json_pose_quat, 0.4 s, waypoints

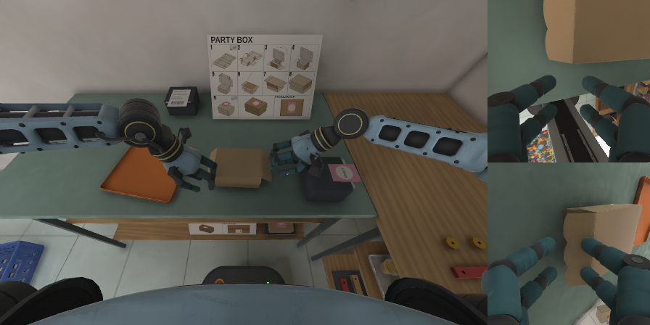R 431 -102 73, 2 64 -76, 2 76 64, 25, tips 19 -21 131, 19 20 131, -19 21 131, -19 -21 131. L 361 108 93, -1 -34 -94, -3 -94 34, 26, tips 18 21 131, 19 -21 131, -19 -21 131, -19 21 131. Base. Head 0 54. Camera 125 0 512, 58 0 -81, 0 -100 0
{"right": {"position": [0.431, -0.102, 0.073], "rotation": [0.006, 0.013, 0.939, 0.343], "gripper": 0.025, "thumb": [0.019, -0.021, 0.131], "index": [0.019, 0.020, 0.131], "middle": [-0.019, 0.021, 0.131], "ring": [-0.019, -0.021, 0.131]}, "left": {"position": [0.361, 0.108, 0.093], "rotation": [0.172, 0.985, -0.014, -0.002], "gripper": 0.026, "thumb": [0.018, 0.021, 0.131], "index": [0.019, -0.021, 0.131], "middle": [-0.019, -0.021, 0.131], "ring": [-0.019, 0.021, 0.131]}, "base": [0.000, 0.000, 0.000], "head": [0.001, 0.949]}

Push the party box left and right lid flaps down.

{"right": {"position": [0.431, -0.106, 0.066], "rotation": [0.004, 0.014, 0.940, 0.342], "gripper": 0.026, "thumb": [0.018, -0.023, 0.131], "index": [0.019, 0.021, 0.131]}, "left": {"position": [0.424, 0.138, 0.070], "rotation": [0.314, 0.949, -0.011, -0.003], "thumb": [0.019, 0.021, 0.131]}, "base": [0.000, -0.001, 0.000], "head": [0.002, 0.948]}
